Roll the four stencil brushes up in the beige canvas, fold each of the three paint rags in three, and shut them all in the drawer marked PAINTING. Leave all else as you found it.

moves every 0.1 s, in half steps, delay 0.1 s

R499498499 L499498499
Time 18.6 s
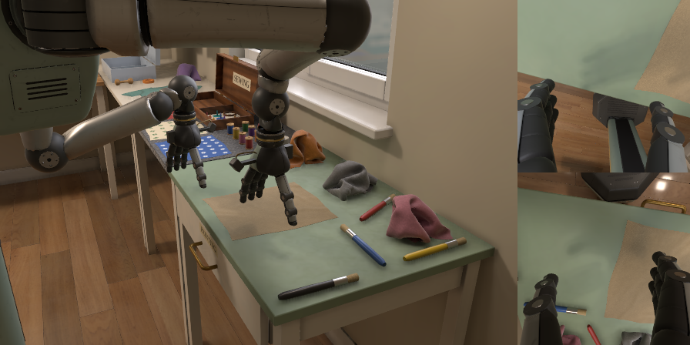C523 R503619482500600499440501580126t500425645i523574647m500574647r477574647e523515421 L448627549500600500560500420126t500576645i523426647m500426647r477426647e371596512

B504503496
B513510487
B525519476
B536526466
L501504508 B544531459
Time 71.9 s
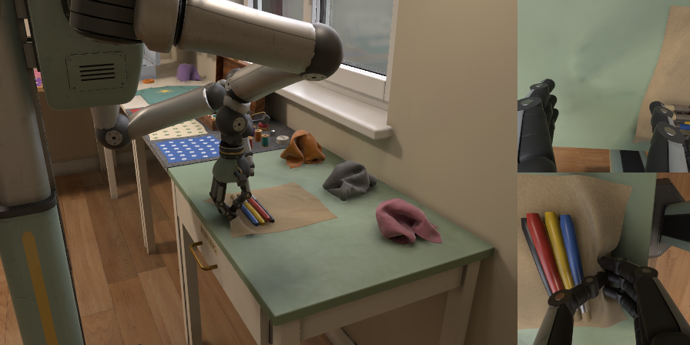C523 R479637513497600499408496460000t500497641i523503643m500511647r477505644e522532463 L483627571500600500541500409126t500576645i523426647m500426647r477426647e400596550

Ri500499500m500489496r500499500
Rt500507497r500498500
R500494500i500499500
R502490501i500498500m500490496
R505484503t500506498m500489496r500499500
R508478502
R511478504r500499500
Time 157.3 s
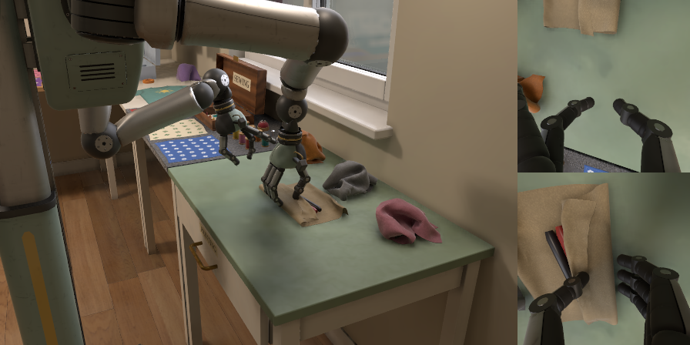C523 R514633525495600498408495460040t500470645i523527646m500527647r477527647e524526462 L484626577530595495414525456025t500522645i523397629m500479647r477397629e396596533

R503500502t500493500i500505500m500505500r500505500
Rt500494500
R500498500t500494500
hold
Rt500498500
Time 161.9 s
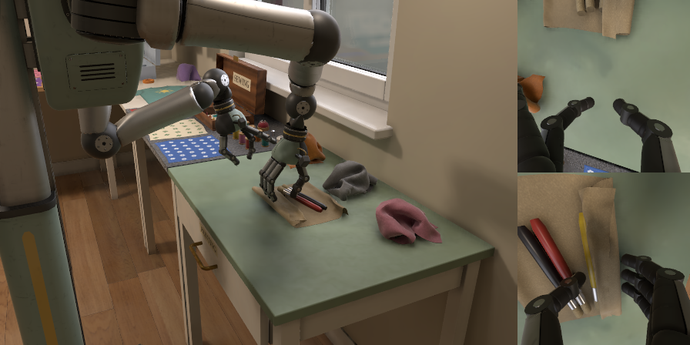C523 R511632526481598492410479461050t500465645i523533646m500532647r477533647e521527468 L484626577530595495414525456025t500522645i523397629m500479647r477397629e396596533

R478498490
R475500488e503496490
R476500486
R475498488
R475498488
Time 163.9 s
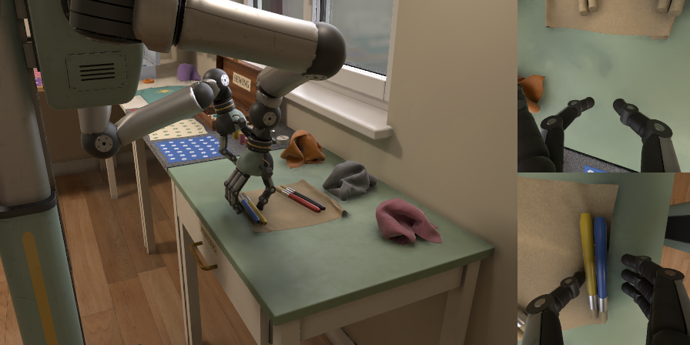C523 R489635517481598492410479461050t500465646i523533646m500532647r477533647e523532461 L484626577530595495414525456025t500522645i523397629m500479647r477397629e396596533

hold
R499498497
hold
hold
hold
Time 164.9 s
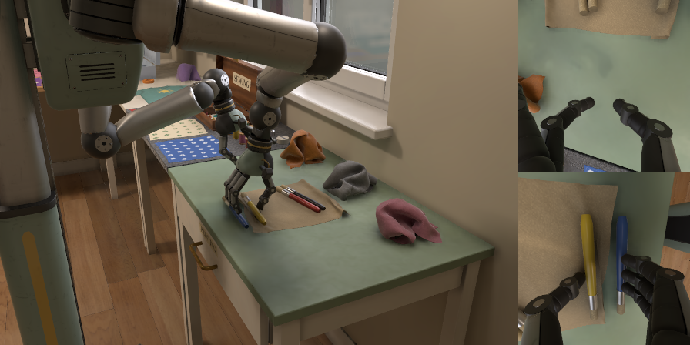C523 R489635516481598492410479461050t500465645i523533646m500532647r477533647e523532461 L484626577530595495414525456025t500522645i523397629m500479647r477397629e396596533

hold
R499500502
R502500504
R504500505
R510500506
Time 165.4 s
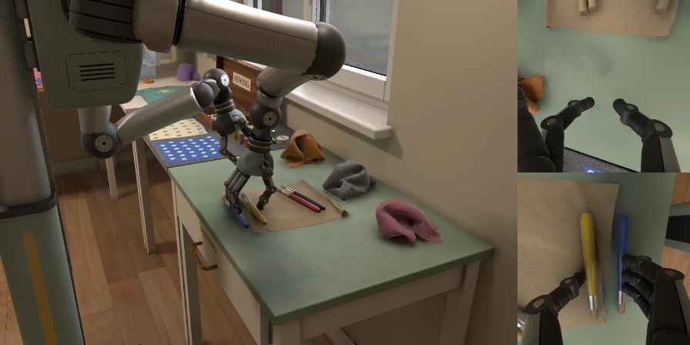C523 R490635517481598492410479461050t500465645i523533646m500533647r477533647e523532461 L484626577530595495414525456025t500522645i523397629m500479647r477397629e396596533

R517500507
R519500506
R518500508
R518500508
R517498507
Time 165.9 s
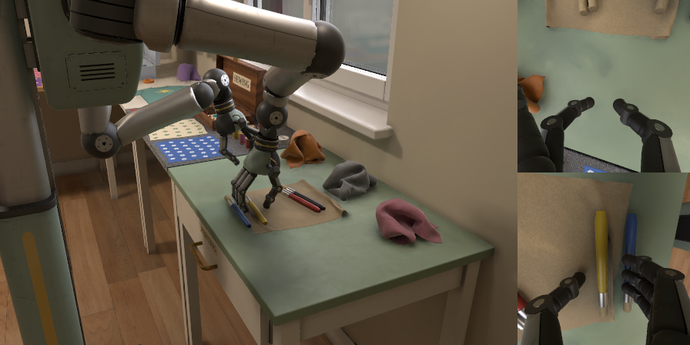C523 R494636519481598492410479461050t500465645i523533646m500533647r477533647e522531462 L484626577530595495414525456025t500522645i523397629m500479647r477397629e396596533

R515494506
R515490506
R511476504
R506464501
R502464501e506470501
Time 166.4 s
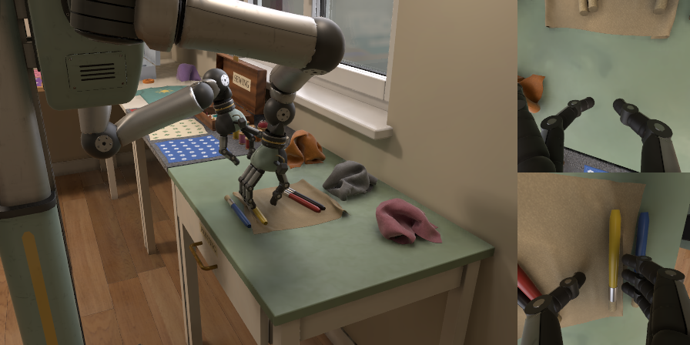C523 R498633521481598492410479461050t500465645i523533646m500533647r477533647e523529463 L484626577530595495414525456025t500522645i523397629m500479647r477397629e396596533

R500474500e504472505
R500486500e502484505
hold
hold
R493500496501500498500t500501500i500499500m500499500r500499500
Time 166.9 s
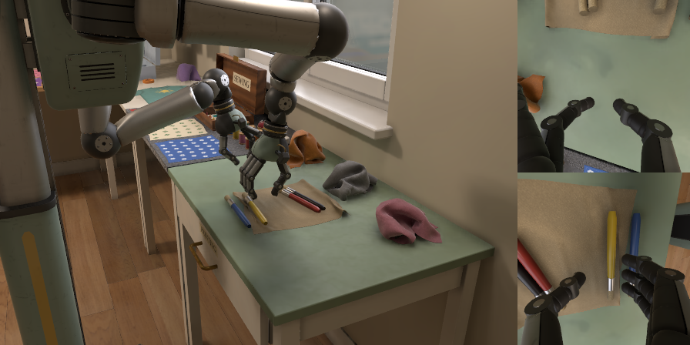C523 R499628521481598492410479461050t500465645i523533646m500533647r477533647e524524463 L484626577530595495414525456025t500522645i523397629m500479647r477397629e396596533

R485500494502500497500t500503500
R479500493503500495500t500501500
R474500490502502492500t500504500i500496500m500496500r500496500
R470502488503502490500t500501500i500499500m500499500r500499500
R470502488503500490500t500504500i500498500m500498500r500498500
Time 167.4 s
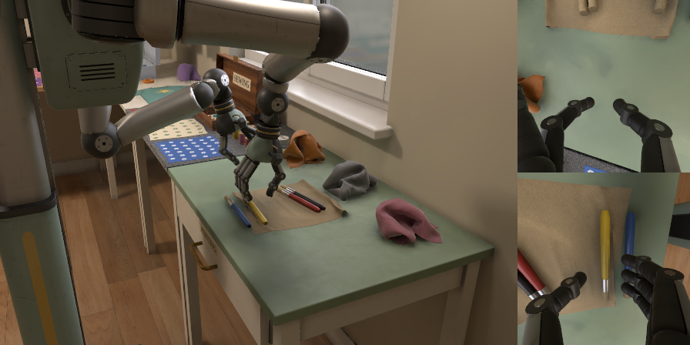C523 R495628520485599493409484461048t500467645i523532646m500532647r477531647e524524462 L484626577530595495414525456025t500522645i523397629m500479647r477397629e396596533

R471502490505500491500t500501500m500499500r500499500
R469502489505500491500t500504500i500495500m500495500r500495500
R470502488503502490500t500505500
R469502489503502490500i500495500m500495500r500495500
R473504491504500493500t500505500i500495500m500495500r500495500
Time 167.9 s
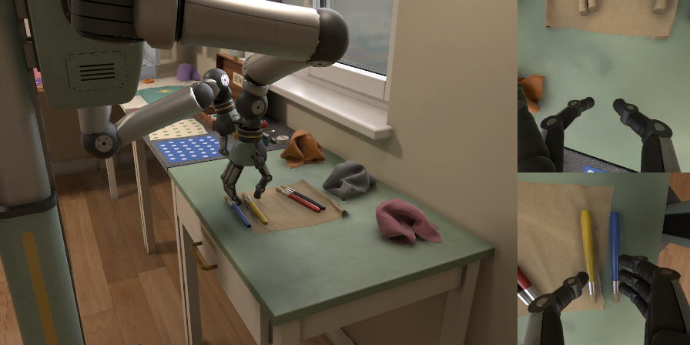C523 R488629517494600497408493461039t500470645i523527646m500527647r477527647e524526462 L484626577530595495414525456025t500522645i523397629m500479647r477397629e396596533

R477506492504500493500t500505500i500495500m500495500r500495500
R482512492i500495500m500496500r500496500
R485518494500500496500i500499500m500499500r500499500
R492522498t500505498i500498499m500497499r500497499
R498526499t500499500i500501500m500500501r500501500
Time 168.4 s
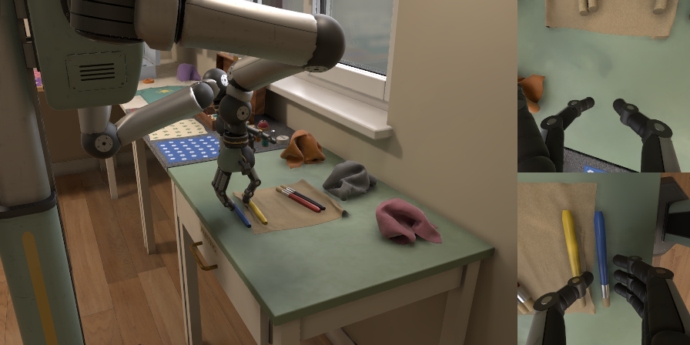C523 R482632516500600500408500461027t500476645i523521646m500522647r477521646e522529464 L484626577530595495414525456025t500522645i523397629m500479647r477397629e396596533

R499522497t500502500i500498500m500498500r500499500
R498516499t500504499i500497499m500497499r500498499
R498508499t500505499i500497500m500497499
Rt500499500i500501500m500501500r500501500
Rt500498501i500502501m500502501r500501501
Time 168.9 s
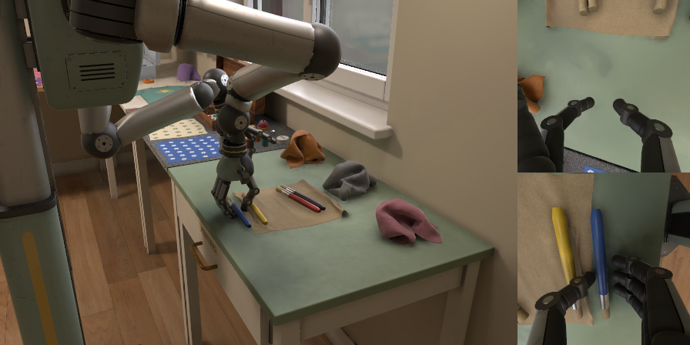C523 R482637516500600500408500461021t500480644i523519646m500519646r477519646e521532464 L484626577530595495414525456025t500522645i523397629m500479647r477397629e396596533

hold
Rt500499501i500499500m500499500
R500498500501500503500i500500501m500499500
Rt500503499i500498499m500498499r500498499
R501500498498500503500t500501500i500499500m500499500r500499500
Rt500504500i500496500m500496500r500496500
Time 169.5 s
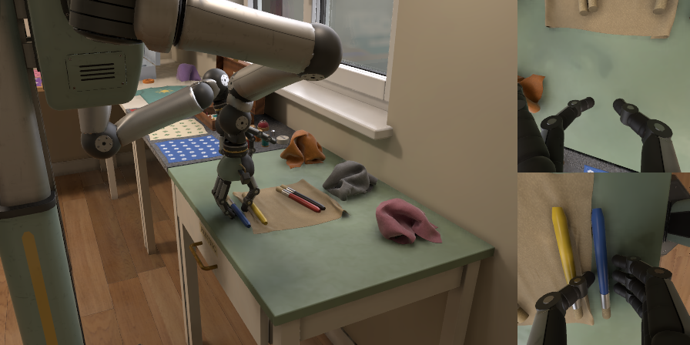C523 R482637516499600500408499462023t500479645i523520647m500519646r477520646e521532464 L484626577530595495414525456025t500522645i523397629m500479647r477397629e396596533

R498498499498500503500i500496501
Rt500504500i500495500m500495500r500496500
R501500498498500503500t500504500i500495500m500495500r500496500
R501500498t500504500i500494499m500495500r500496500
R500500500498500503500t500499500i500495500m500499500r500496500
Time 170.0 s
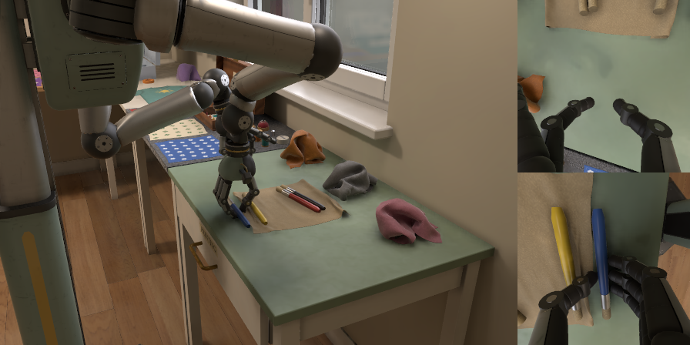C523 R482637516496600498408495462014t500483644i523515647m500515647r477516646e522532463 L484626577530595495414525456025t500522645i523397629m500479647r477397629e396596533

Ri500499500m500501500r500495500
Rt500502499i500498499m500498499r500499499
Rt500506499i500497499m500496499r500498499
Rt500509497i500495498m500494498r500497498
Rt500509497
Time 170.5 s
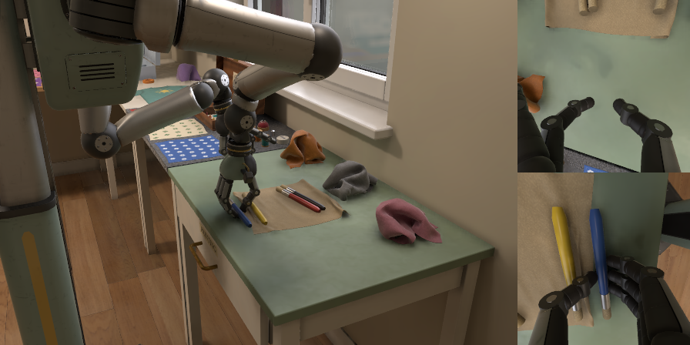C523 R482637516494600497408494462013t500483644i523513647m500513647r477514646e522532464 L484626577530595495414525456025t500522645i523397629m500479647r477397629e396596533

R499498497
R499492497
R498482499
R498470499
R502464501
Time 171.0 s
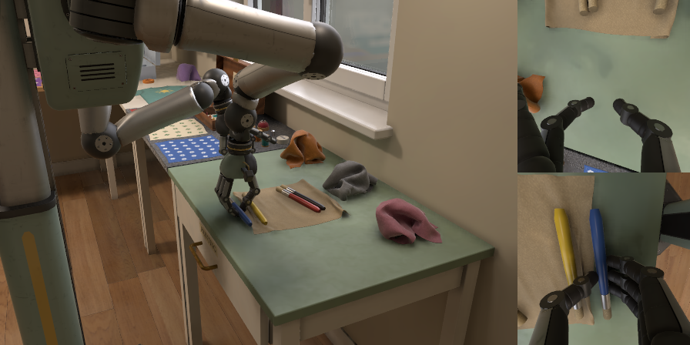C523 R482636516494600497408493462011t500484644i523512647m500513647r477514646e522531463 L484626577530595495414525456025t500522645i523397629m500479647r477397629e396596533

R515468506e508472498
R528474511
R546484519500498500500
R561492526
R571498529501498498500
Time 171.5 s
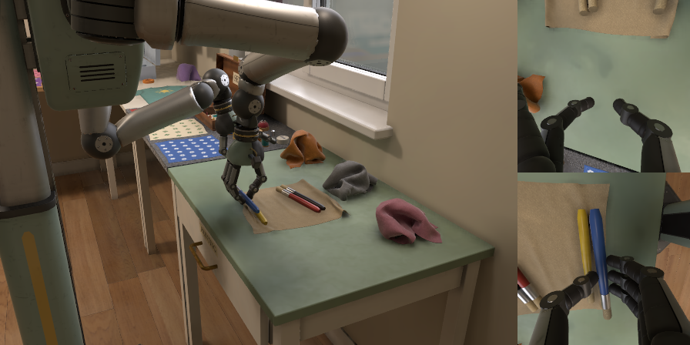C523 R489628518494600497408494461011t500484644i523512647m500513647r477514646e524525463 L484626577530595495414525456025t500522645i523397629m500479647r477397629e396597534

R573498530501496498500
R570500531
R563502527503498499500
R546510519
R533518512
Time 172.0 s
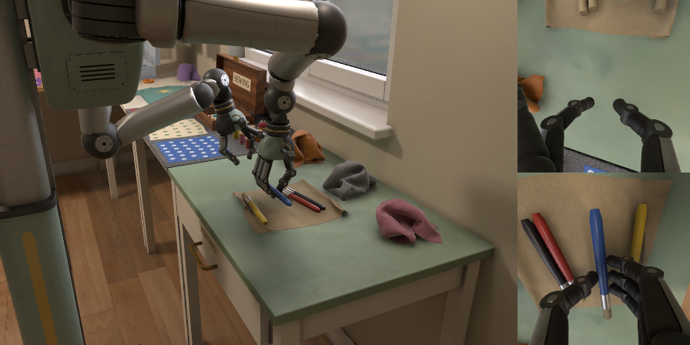C523 R508629527494600497409494459011t500484644i523512647m500513647r477514646e523523465 L484626577530595495414525456025t500522645i523397629m500479647r477397629e396597534

R515528506
R503530502
R498526499
R499518497
R499508497501500498500
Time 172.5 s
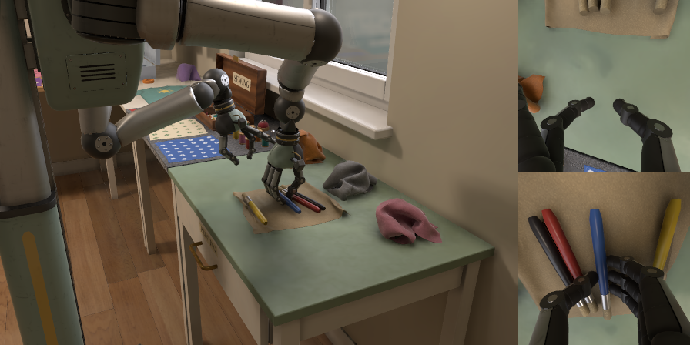C523 R512636529495600498409494459011t500484644i523512647m500513647r477514646e521527467 L484626577530595495414525456025t500522645i523397629m500479647r477397629e396597534

hold
hold
hold
Rt500504498i500498499m500498499r500498499
Rt500500499i500499500m500499500r500499500
Rt500499500i500501500m500501500r500501500
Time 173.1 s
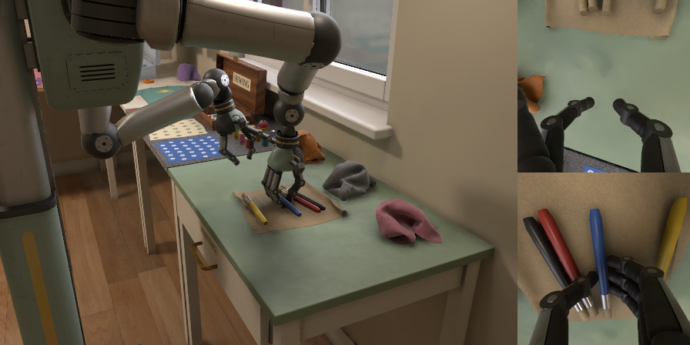C523 R512637529495600498409495459012t500484644i523513647m500513647r477514646e521528467 L484626577530595495414525456025t500522645i523397629m500479647r477397629e396597534

Ri500501500
Rt500499500i500502500m500502500r500502500
Rt500499500r500502500
Rt500497500i500503500m500503500r500503500
Ri500503500m500504500
